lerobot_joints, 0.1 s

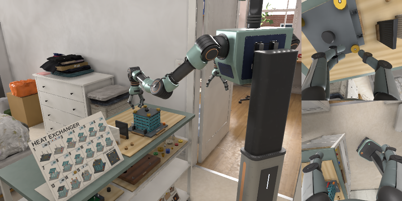R joints 36 -9 77 -9 -113 148, 583 -168 227, -1 0 -100, -83 -56 1, 126, tips 0 -80 143, 12 78 144, -12 79 144. L joints 28 33 71 30 -102 -85, 531 485 184, 0 -1 -100, -27 96 -1, 31, tips 0 25 145, 12 -24 146, -12 -24 147. Torso joints 917. Base. Camera -940 847 759, 90 -28 -33, -31 -95 -3
{"right_j1.pos": 35.7, "right_j2.pos": -9.5, "right_j3.pos": 77.0, "right_j4.pos": -8.6, "right_j5.pos": -113.1, "right_j6.pos": 148.2, "right_grip.pos": 100, "right_thumb_x.pos": 0.0, "right_thumb_y.pos": -79.9, "right_thumb_z.pos": 142.7, "right_index_x.pos": 11.5, "right_index_y.pos": 78.5, "right_index_z.pos": 143.9, "right_middle_x.pos": -11.5, "right_middle_y.pos": 78.8, "right_middle_z.pos": 143.9, "left_j1.pos": 28.0, "left_j2.pos": 33.1, "left_j3.pos": 70.7, "left_j4.pos": 29.8, "left_j5.pos": -101.5, "left_j6.pos": -85.0, "left_grip.pos": 25, "left_thumb_x.pos": 0.0, "left_thumb_y.pos": 24.6, "left_thumb_z.pos": 145.0, "left_index_x.pos": 11.5, "left_index_y.pos": -23.7, "left_index_z.pos": 146.5, "left_middle_x.pos": -11.5, "left_middle_y.pos": -23.9, "left_middle_z.pos": 146.7, "t1.pos": 916.9, "forward.pos": 0.0, "left.pos": 0.0, "turn_left.pos": 0.0}

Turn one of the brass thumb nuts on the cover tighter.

{"right_j1.pos": 35.7, "right_j2.pos": -9.4, "right_j3.pos": 77.0, "right_j4.pos": -8.5, "right_j5.pos": -113.1, "right_j6.pos": 148.2, "right_grip.pos": 100, "right_thumb_x.pos": 0.0, "right_thumb_y.pos": -79.0, "right_thumb_z.pos": 143.0, "right_index_x.pos": 11.5, "right_index_y.pos": 78.8, "right_index_z.pos": 143.7, "right_middle_x.pos": -11.5, "right_middle_y.pos": 79.1, "right_middle_z.pos": 143.7, "left_j1.pos": 28.7, "left_j2.pos": 32.4, "left_j3.pos": 65.5, "left_j4.pos": 28.1, "left_j5.pos": -97.5, "left_j6.pos": -100.9, "left_grip.pos": 25, "left_thumb_x.pos": 0.0, "left_thumb_y.pos": 24.9, "left_thumb_z.pos": 145.1, "left_index_x.pos": 11.5, "left_index_y.pos": -23.1, "left_index_z.pos": 146.6, "left_middle_x.pos": -11.5, "left_middle_y.pos": -23.8, "left_middle_z.pos": 146.8, "t1.pos": 916.9, "forward.pos": -0.1, "left.pos": 0.0, "turn_left.pos": 0.0}
